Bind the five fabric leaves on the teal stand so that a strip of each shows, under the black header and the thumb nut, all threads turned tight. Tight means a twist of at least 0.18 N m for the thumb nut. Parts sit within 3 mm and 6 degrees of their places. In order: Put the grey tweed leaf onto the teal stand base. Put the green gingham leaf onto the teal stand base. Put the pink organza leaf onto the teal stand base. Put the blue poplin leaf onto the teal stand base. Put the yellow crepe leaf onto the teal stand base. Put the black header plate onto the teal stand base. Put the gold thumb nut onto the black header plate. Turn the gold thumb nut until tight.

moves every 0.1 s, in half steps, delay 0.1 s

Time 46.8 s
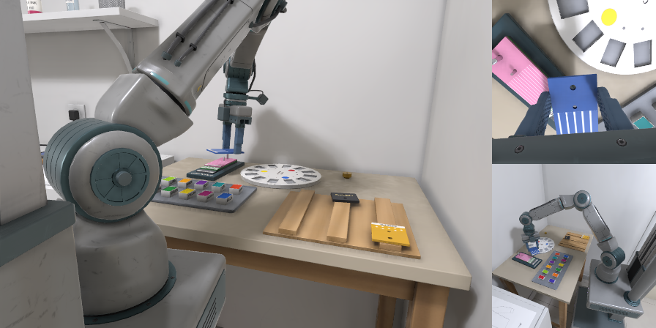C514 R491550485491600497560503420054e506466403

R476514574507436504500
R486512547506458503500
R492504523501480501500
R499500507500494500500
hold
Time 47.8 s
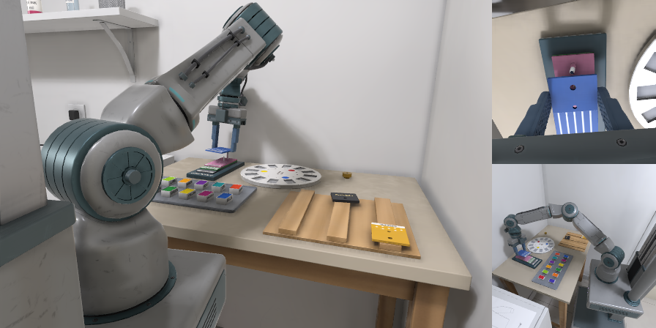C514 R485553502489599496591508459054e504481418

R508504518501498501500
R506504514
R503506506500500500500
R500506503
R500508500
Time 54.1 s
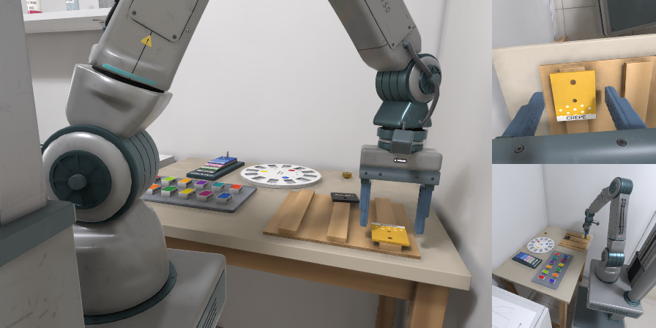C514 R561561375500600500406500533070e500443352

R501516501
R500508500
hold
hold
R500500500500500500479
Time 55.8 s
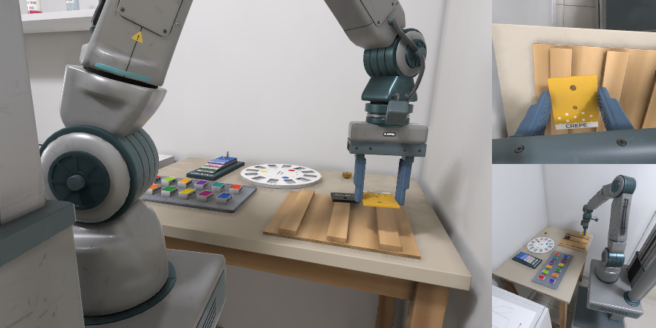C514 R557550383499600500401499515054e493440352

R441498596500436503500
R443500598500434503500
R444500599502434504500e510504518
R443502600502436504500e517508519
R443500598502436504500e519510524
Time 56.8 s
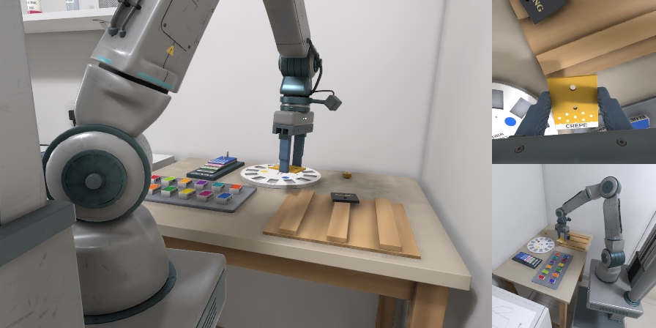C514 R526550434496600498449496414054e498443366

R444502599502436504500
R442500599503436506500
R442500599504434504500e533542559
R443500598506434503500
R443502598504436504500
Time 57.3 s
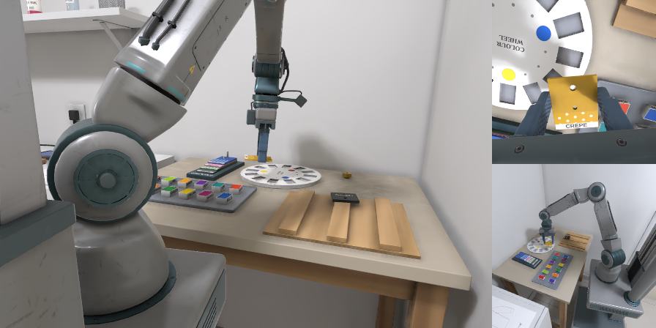C514 R510550460493600497506498400054e506452381

R443500598504436504500
R443500598504436504500
R443500598504434504500e505562582
R443504598504434504500e498568584
R446508595507432504500e491568582
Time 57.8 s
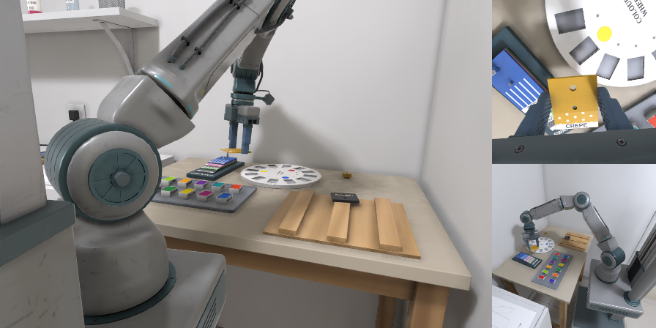C514 R495550485491600496561503421054e509466401

R450512585507432504500e483566575
R463512562504444504500
R477512539503462503500
R489504517503482503500
R496502504501494501500
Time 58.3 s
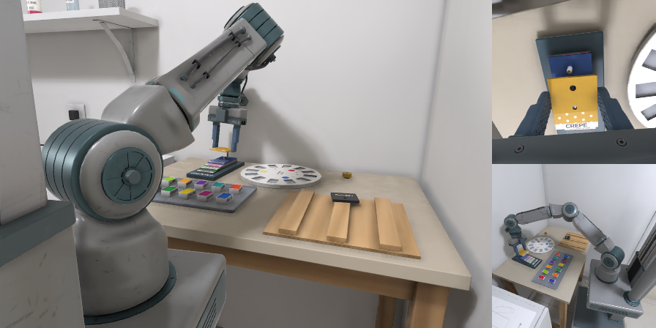C514 R485553502490599496591508458054e505481418

R500500500
hold
R501500501
R504500507
R506502514
R507504515
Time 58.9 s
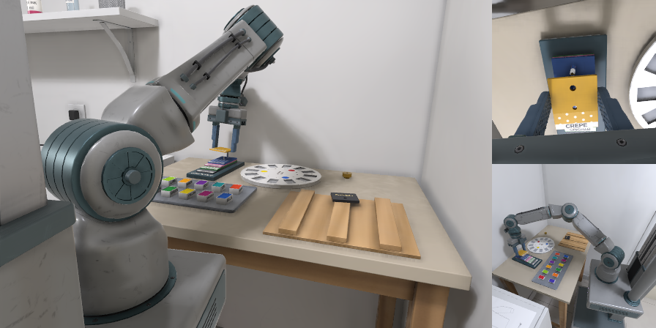C514 R485553502489599496591508459054e505482419

R505504513
R502504507
R500506503
R501508501
R501512499
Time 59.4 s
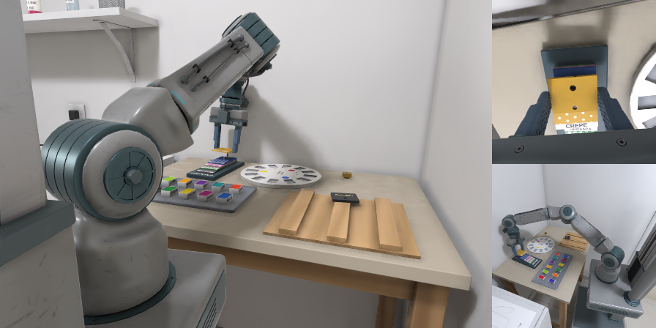C514 R486554505489599496591508459054e503484421

R500516500
R501518499501500499500
R500518500504500490500
R500516500507500484500
R500512500505500486500
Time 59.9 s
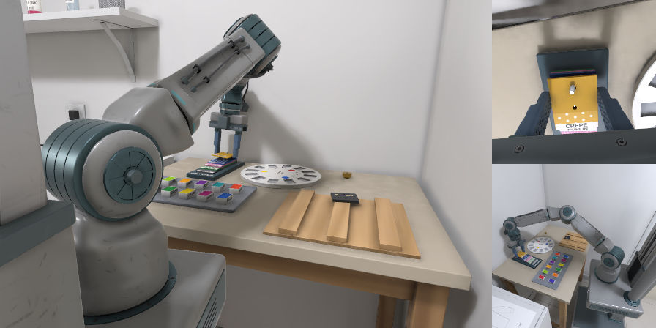C514 R486558505492600497591506459054e504485421

R500506500503500491500
R500502500
R500500500
hold
hold
R500500500500500500518
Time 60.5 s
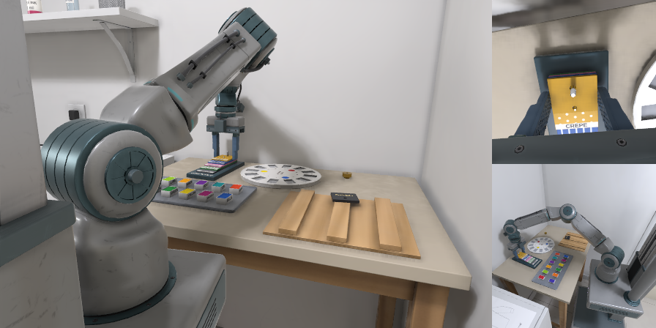C514 R486560505499600500591501459054e502482421

hold
hold
hold
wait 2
R501480499
R504460496500504500500
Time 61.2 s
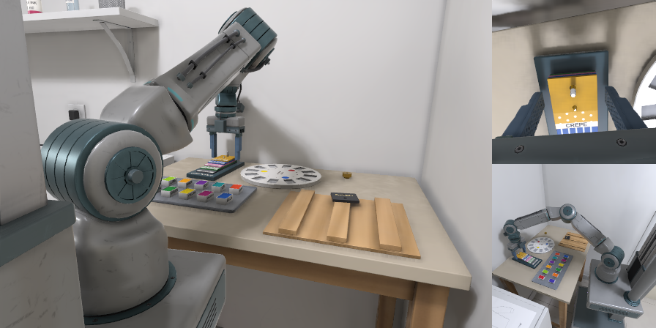C514 R486560505499600500591501459072e502482421

R515444481500518500500e506470476
R530446462500536500500e516460460
R551464438500558500500
R566488419500576500500
R576500409500586500500
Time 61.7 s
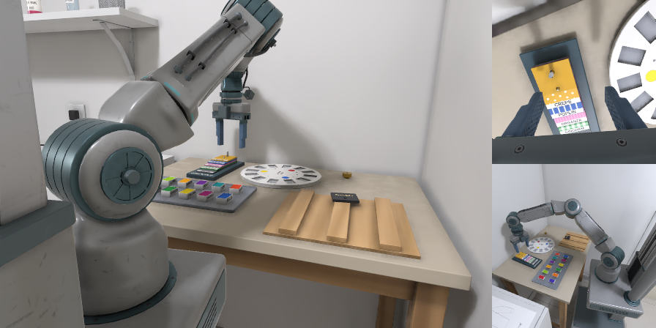C514 R492549498499600500579501438072e504473412

R578502406500590500500e515444420
R577500405500590500500e509450423
R578500406499588501500
R577500408499588501500
R577502408499590499500
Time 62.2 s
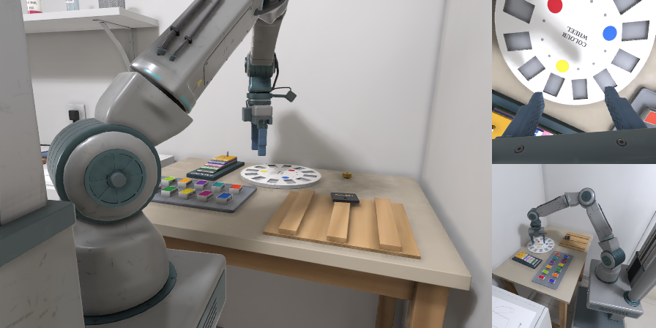C514 R513549474499600501511501401072e508459392

R576502406499590499500e487466444
R576500406500588500500e490472446
R577500408500588500500e490474452
R577500408499588499500e488478461
R577502408499588499500e489482465
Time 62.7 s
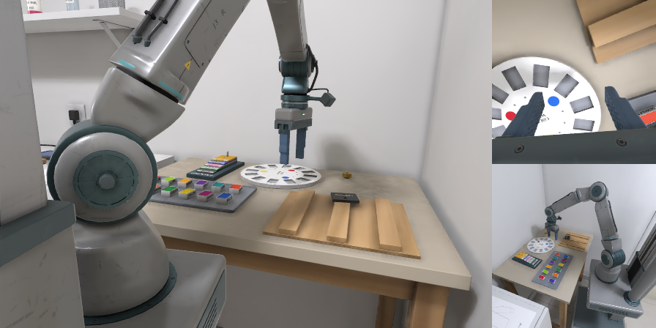C514 R533550450499600501435500424072e505450377

R577504408500588500500e494488469
R573512412500590500500e501494476
R565520421499588499500e505500483
R548522441499568499500
R529516464500544500500
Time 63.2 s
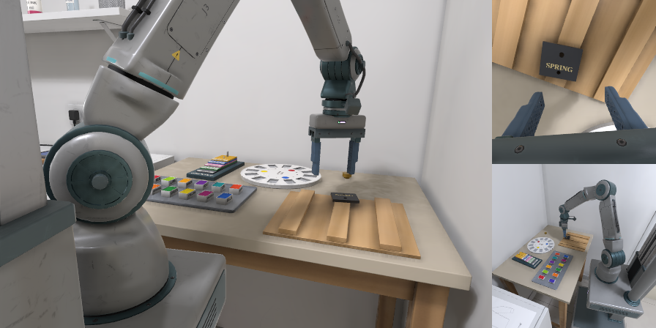C514 R553552427500600500400500495072e504448370

R514508483500522500500
hold
R500500500
hold
R499502501
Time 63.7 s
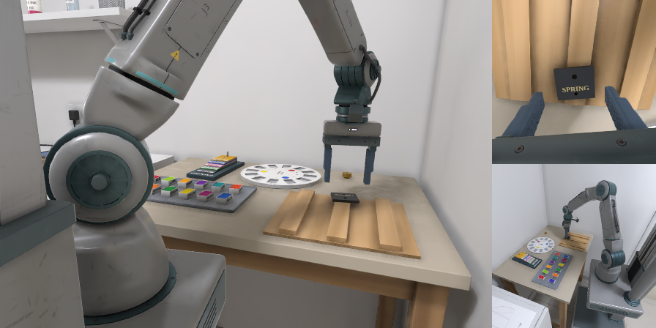C514 R557554422500600500401500516072e505448369

R497514500
R497528500
R497536500
R499536501500500500494
R500528500
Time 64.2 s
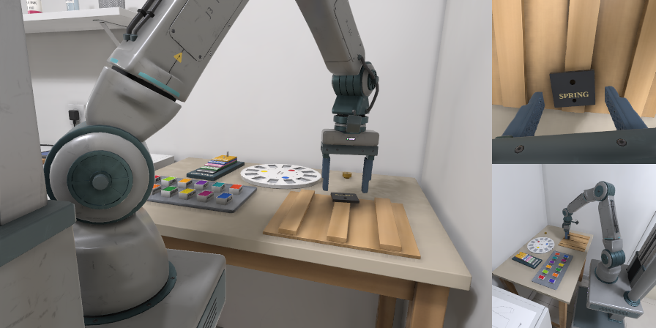C514 R556560422500600500401500515070e507449371

R501518499
R500508500
hold
hold
R499500499500500500479
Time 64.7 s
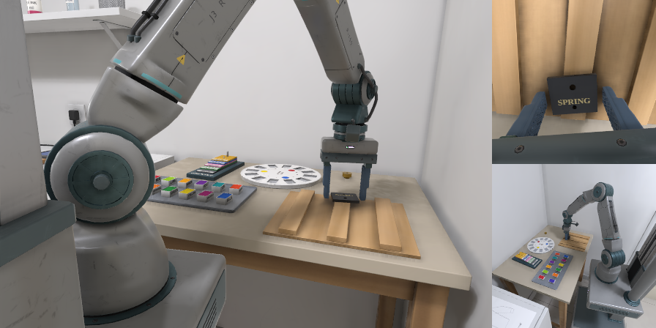C514 R556563422500600500401500516066e508451372

hold
R500500500
hold
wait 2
R500480500
R499458501500498500500
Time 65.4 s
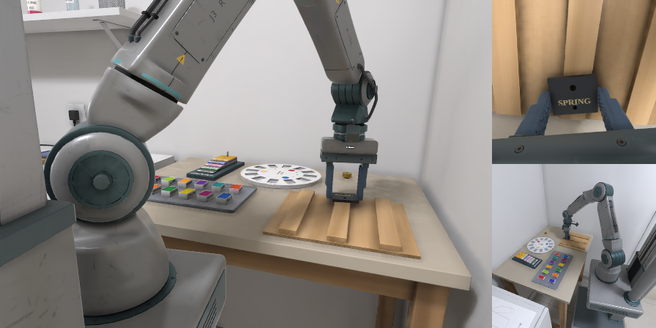C514 R556564422500600500401500516054e508451372

R489438512500488500500e476480485
R477434527500472500500e474480486
R455452551499448501500
R434478572500426503500
R426496587499412504500
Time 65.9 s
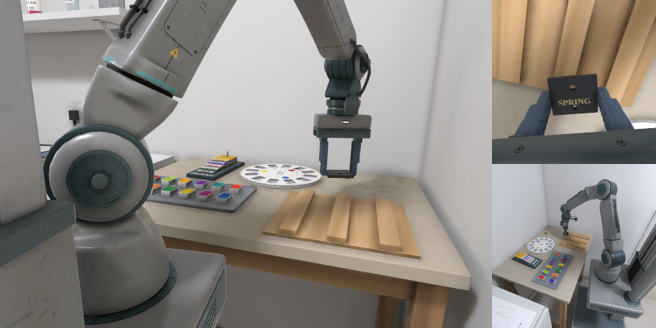C514 R551550428500600500400500495054e503447370

R423500590500408503500e511514529
R420502590502408504500e515518531
R420500590502408504500e516522535
R420500590502408504500e518526542
R420502590502408504500e518530548
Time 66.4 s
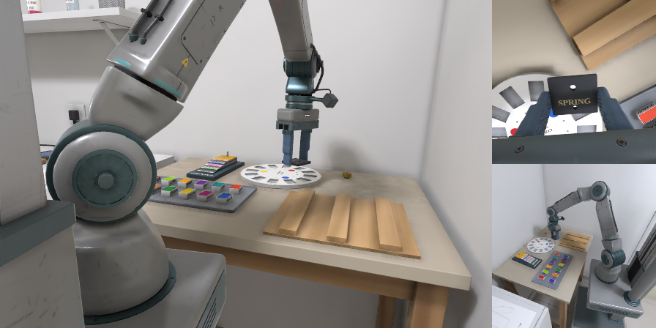C514 R531550450497600499436497424054e505450378

R420502590504408504500e517534552
R422500591504408504500e516540556
R420500590504408504500e513546562
R420500590504408504500e509550569
R420502590504408504500e502554574
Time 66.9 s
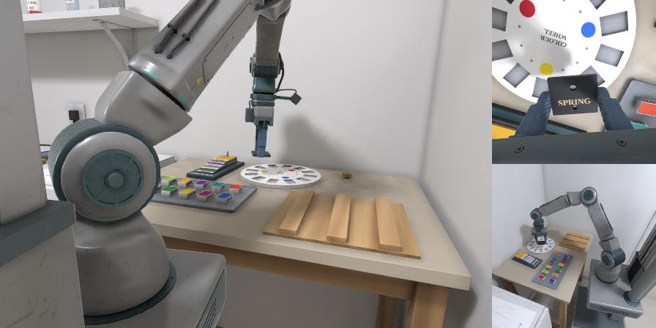C514 R509550474495600498514499401054e509460392

R420502590504408504500e495558578
R423508587504410504500e489562578
R430512580504416504500e483562575
R446514559504436504500
R466510536503458503500
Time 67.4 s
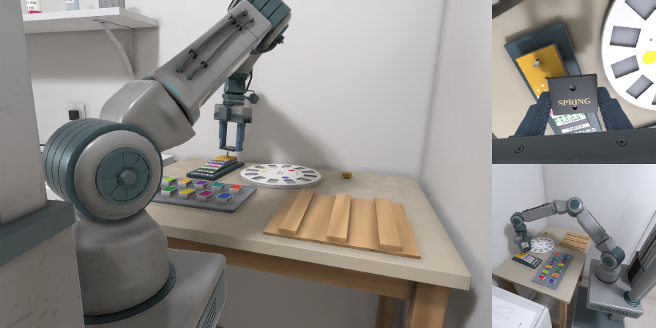C514 R489551496493600497582504442054e507475412

R485504516503480503500
R496502504501494501500
R500500500
hold
R501500501
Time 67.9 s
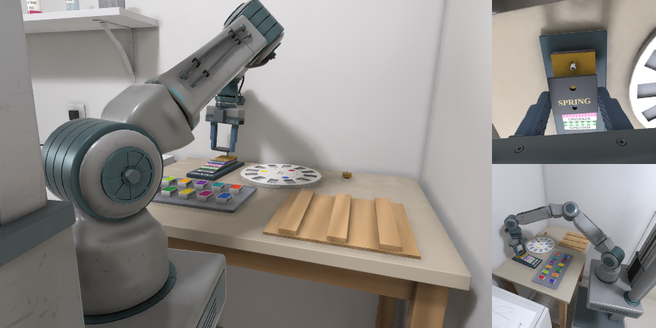C514 R484553501492600497591507460054e505480417

R506500508
R510502518
R510504521
R507506515
R504504507
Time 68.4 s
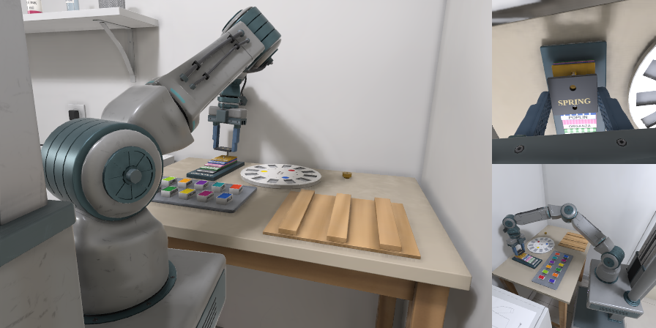C514 R486553504491600497591507459054e504482419

R502506504
R501510501
R500512500
R500516500
R500518500501500499500
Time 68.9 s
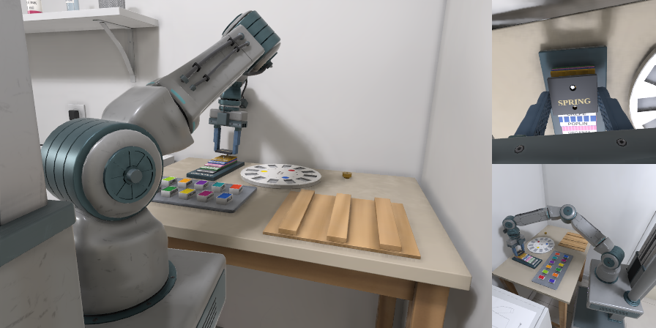C514 R486556505492600497591507459054e504484420

R500516500504500493500
R501510499505500489500
R499506499504500490500
R500504500501500493500
hold
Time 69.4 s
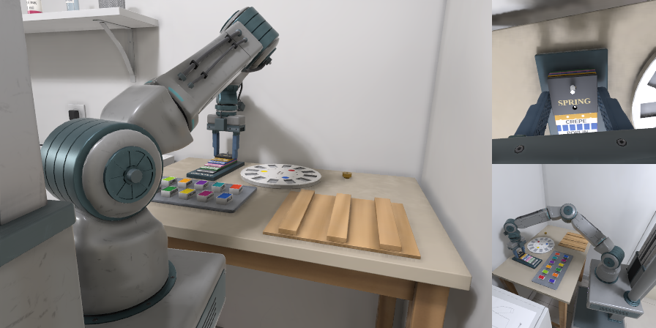C514 R486559505498600500591502459054e503482420

R500500500
hold
hold
R500500500500500500518
hold
hold
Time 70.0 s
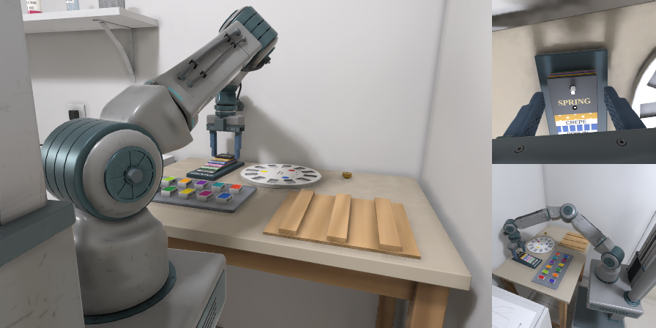C514 R486559505499600500591501459072e502482420

hold
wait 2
R501482499
R506464497500498500497e504490490
R525454491500492500500e512488481
R551460485500482500497e522488474
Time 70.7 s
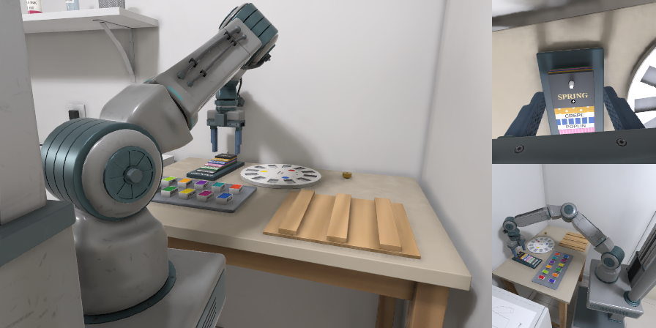C514 R487554504499600500592501461069e502481419

R579474475500472500500e537494467
R597490468500464500497e549502463
R608502465500462500500e553508462
R608502465500462500496e550510462
R609500463499462499500e547514465
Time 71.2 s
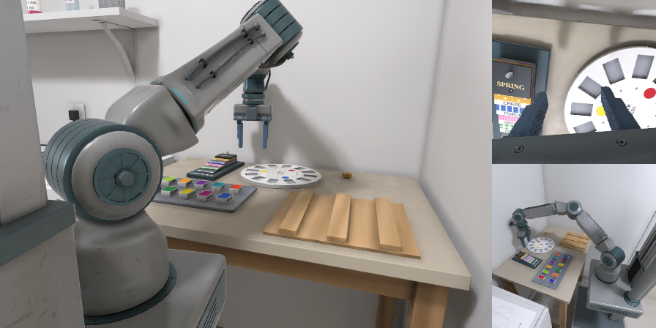C514 R510550498499600501599501488059e512480411

R609502463499460499496
R608502465500460500500
R608502465500460500496
R608502465499462499500
R608502465499462499497e532530481
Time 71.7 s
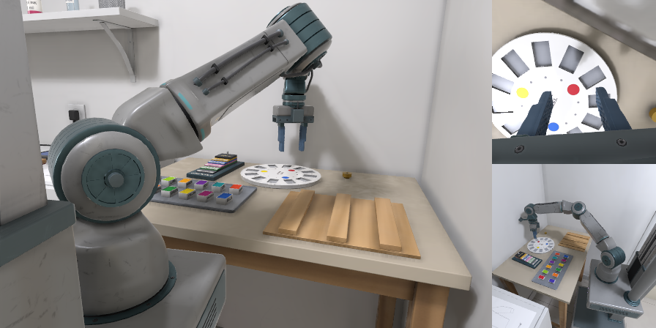C514 R539550489499600500597501523051e524484403

R608502465499460499500e532536484
R608506465500460500500
R602516468500460500500
R594524468499464499500
R572526477499472499500
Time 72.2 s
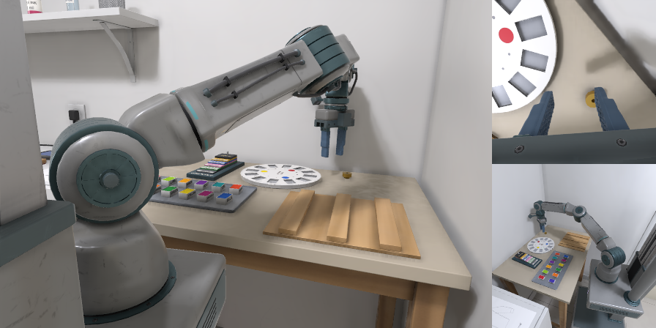C514 R567553480499600500583501556048e531493399

R546520486500482500500
R520512494500490500500
R507504498
R500500500
hold
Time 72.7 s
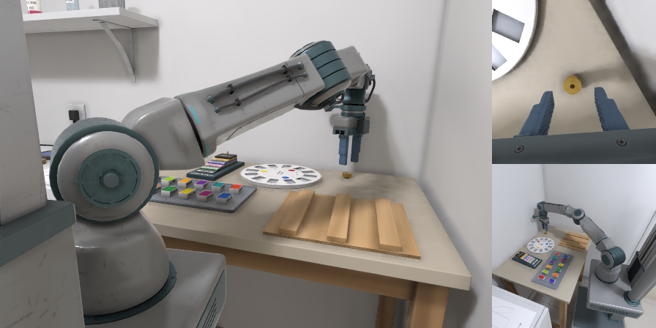C514 R575556478499600500576501565048e533499401

R499502499
R499516499
R497530500
R497540500
R497540500501500499492
R499530499e513514493
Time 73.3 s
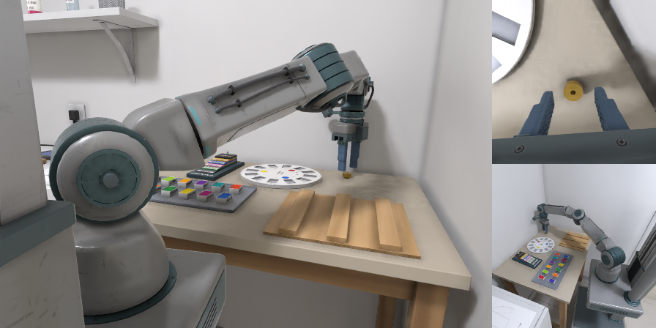C514 R575562477500600500576501565048e534500400

R500518500500500500500
R501510499
R500504500
hold
R500498500500500500476
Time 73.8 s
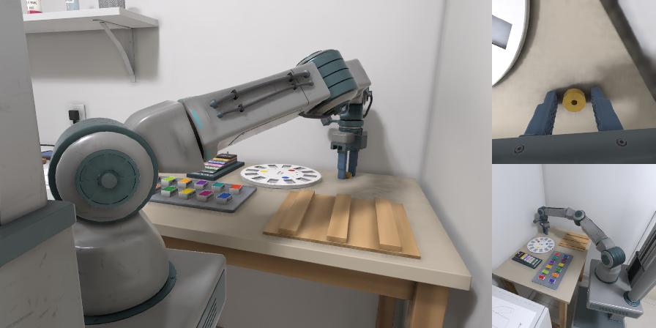C514 R575567477500600500576500565040e536503399

hold
hold
hold
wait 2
R500482500
R499462501
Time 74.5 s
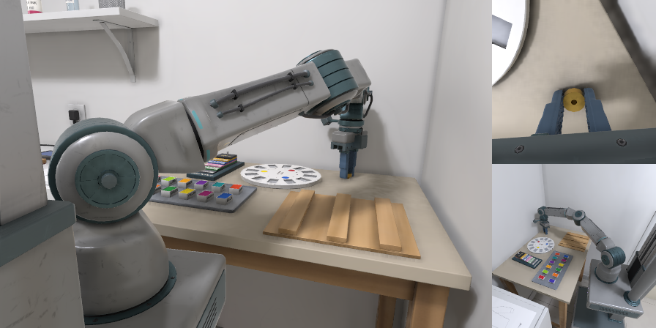C514 R575566477500600500576500565023e536502399

R493436502500498500500
R485424505500496500500
R459436514500488500500
R431462526500480500500
R407486533500474500500e489472500
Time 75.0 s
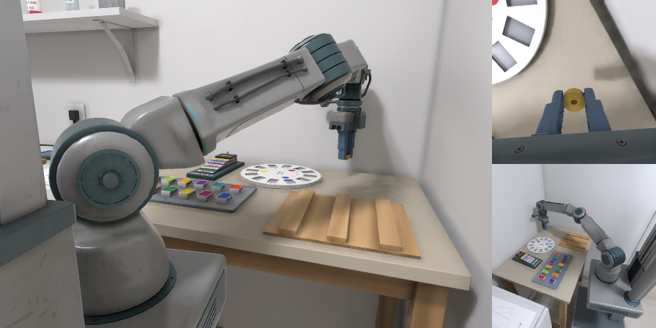C514 R571552479500600500574500568023e532495400

R398494535500470500500e489480503
R396500536500468500500
R395500538499468501500
R393500537499470501500
R393500537501470501500e478488523
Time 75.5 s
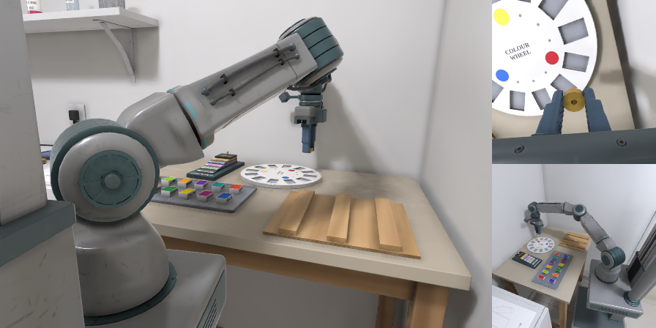C514 R545550487500600500553500585023e528489401

R393500537501470501500e478496526
R396500536500468500500e474500533
R395500538500468500500e467500538
R395498538500470500500e463500539
R393500537500470500500e461504541
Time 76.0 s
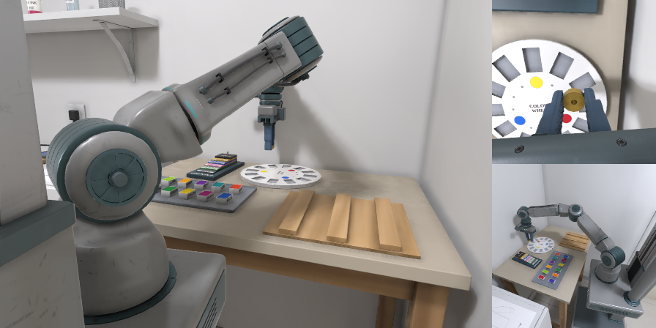C514 R517550497500600500527500596023e521488409

R395502535500470500500
R398506535501470501500
R403508535501472501500
R427510527500478500500
R452508518500486500500
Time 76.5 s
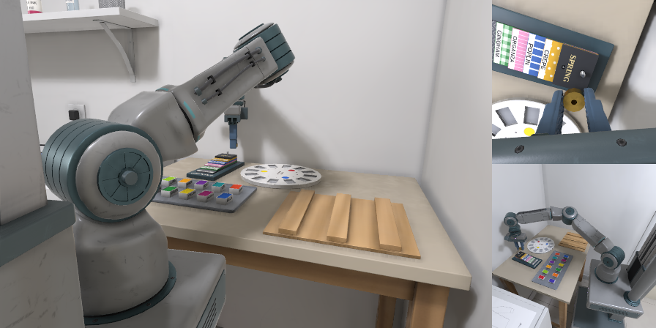C514 R490551505500600500501500600023e509489420

R479504508
R493502502
hold
hold
hold
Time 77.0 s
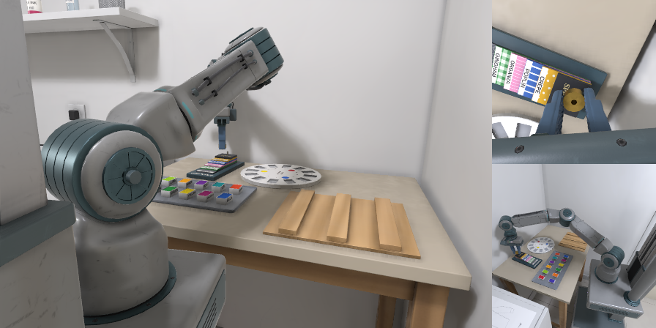C514 R483552508500600500495500600023e506490423

hold
R503500500
R507500501
R510500501
R511500500
R511500500e507508501
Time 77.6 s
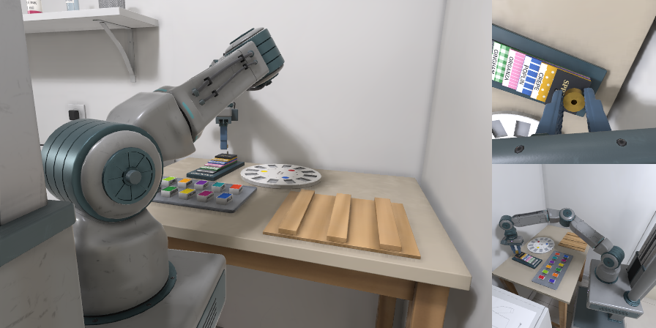C514 R485553508500600500495500600023e506490423

R511500500
R508502500
R506502500
R504506501
R501508501
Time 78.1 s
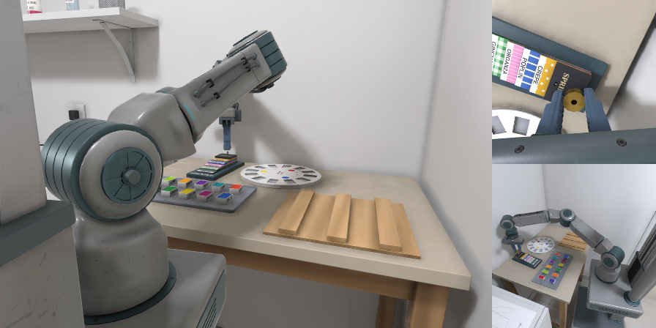C514 R487553508500600500495500600023e508491422

R500510500
R499510499
R500510500
R500510500
R500508500
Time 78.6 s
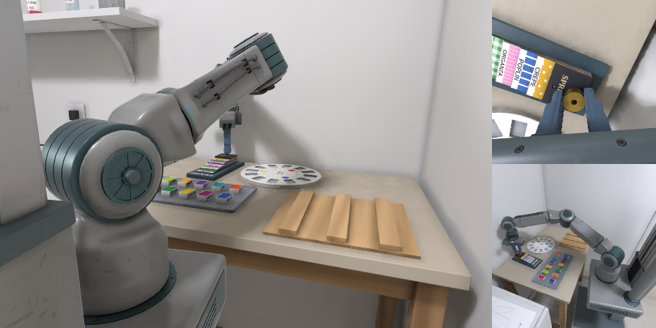C514 R487556508500600500495500600023e508492422

hold
hold
R500506500500522500490
R500506500500550500500
R500506500500580500500e494492500
R500506500500598500500
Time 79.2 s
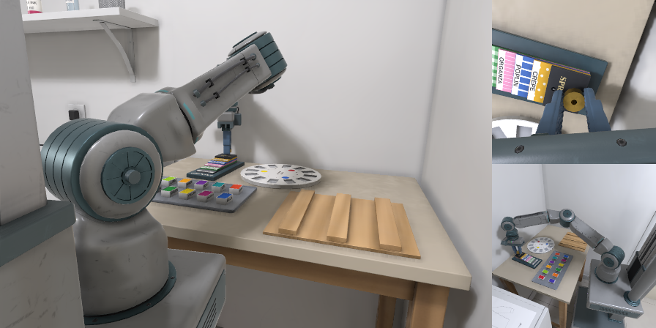C514 R487556508500600500511500599023e507492423

R500504500500608500500
R500504500501612499500e489484497
R500504500501612499500
R500504500500610500500
R499504499501610499500
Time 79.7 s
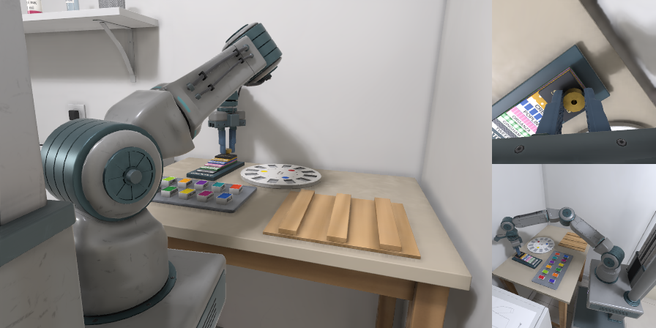C514 R488556508500600500587500550023e504488423

R499504499501612499500e489484497
R499504499500612500500
R499504499500612500500
R499504499501612499500
R499504499503610500500e484484499
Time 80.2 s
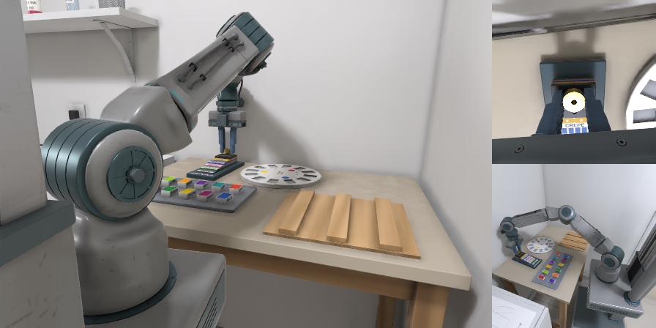C514 R488556508500600500589500455023e500483423

R499504499503610500500
R499504499501612501500
R499504499500612500500e482486502
R499504499500612500500
R497502500501610501500
